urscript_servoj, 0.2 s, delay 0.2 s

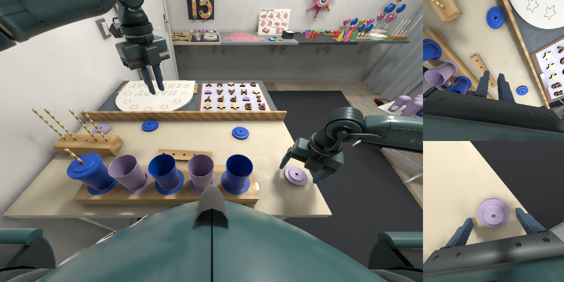R joints 108 71 -123 128 -95 74 -95, 344 -288 880, 0 1 -100, -49 -87 -1, 94. L joints 112 33 -96 81 108 -98 94, 515 169 1084, 0 -1 -100, 71 -70 1, 19. Torso joints 370. Base. Head 0 48. Camera 108 0 1296, 67 0 -74, 0 -100 0
servoj([1.8893, 1.2400, -2.1410, 2.2286, -1.6528, 1.2885, -1.6537]) # right
rq_move(37) # right
servoj([1.9517, 0.5724, -1.6837, 1.4125, 1.8780, -1.7022, 1.6400]) # left
rq_move(210) # left
set_torso([0.370])
set_base([0.000, 0.000, 0.0000])
set_head([0.0020, 0.8393])

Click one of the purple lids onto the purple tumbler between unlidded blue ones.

servoj([1.8435, 1.2299, -2.1570, 2.2177, -1.6994, 1.2445, -1.6417]) # right
set_head([0.0042, 0.8380])
